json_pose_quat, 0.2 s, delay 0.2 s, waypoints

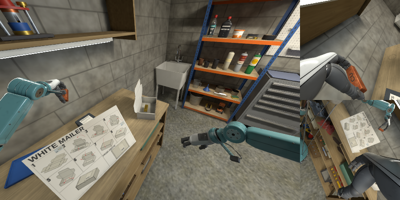R 430 -150 153, 21 0 -98, -1 100 -1, 67, tips 16 6 124, 21 87 125, 4 88 125. L 487 607 350, 34 24 -91, -75 -51 -42, 76, tips 15 2 126, 22 -89 126, 4 -89 125. Base. Head 12 37. Camera 114 19 674, 78 16 -61, 20 -98 0
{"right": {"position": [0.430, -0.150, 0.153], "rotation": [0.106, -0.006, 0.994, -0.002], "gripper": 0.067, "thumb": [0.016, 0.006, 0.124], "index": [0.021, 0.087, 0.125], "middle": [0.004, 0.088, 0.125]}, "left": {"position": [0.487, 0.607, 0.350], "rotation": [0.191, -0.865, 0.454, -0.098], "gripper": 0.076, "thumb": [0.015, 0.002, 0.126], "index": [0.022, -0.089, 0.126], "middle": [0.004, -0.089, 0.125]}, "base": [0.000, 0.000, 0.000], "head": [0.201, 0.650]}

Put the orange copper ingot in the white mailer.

{"right": {"position": [0.430, -0.151, 0.152], "rotation": [0.111, -0.011, 0.994, -0.002], "middle": [0.004, 0.087, 0.125]}, "left": {"position": [0.487, 0.606, 0.352], "rotation": [0.189, -0.865, 0.455, -0.097], "gripper": 0.062, "thumb": [0.016, -0.026, 0.127], "index": [0.020, -0.071, 0.125], "middle": [0.005, -0.080, 0.124]}, "base": [0.054, -0.061, -0.235], "head": [0.200, 0.652]}
